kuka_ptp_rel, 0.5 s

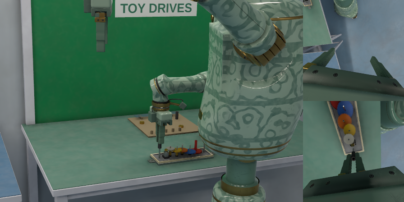R joints -9 39 -22 123 69 -116 55, 254 -271 887, -1 0 -100, -35 94 0, 13. L joints 135 42 -115 94 159 -115 84, 443 241 1336, 0 0 -100, 0 100 0, 110. Torso joints 468. Base. Camera 367 1529 1550, -4 -96 -27, -100 3 3

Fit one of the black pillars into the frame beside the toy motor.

R: PTP_REL {A1 -0.29, A2 -0.67, A3 -0.47, A4 -2.11, A5 -2.46, A6 2.74, A7 -2.34}
R: GRIP(0.2)
